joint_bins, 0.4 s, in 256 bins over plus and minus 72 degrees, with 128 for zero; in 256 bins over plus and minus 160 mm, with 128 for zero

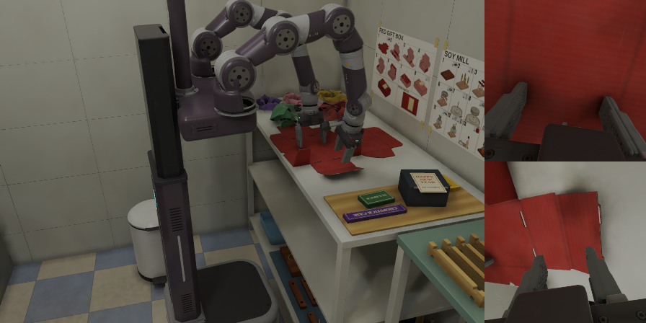R joints 4 56 13 98 55 25 -56, 451 -140 84, 1 34 -94, 0 -94 -34, 50. L joints -5 50 45 66 35 20 -118, 452 109 17, 0 -20 -98, -100 0 0, 94. Torso joints 830. Base. Camera -245 -1321 768, 24 85 -47, 96 -29 -3

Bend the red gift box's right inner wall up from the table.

135 134 130 122 129 129 121 136 128 128 128 128 128 128 128 255 128 128 128 128
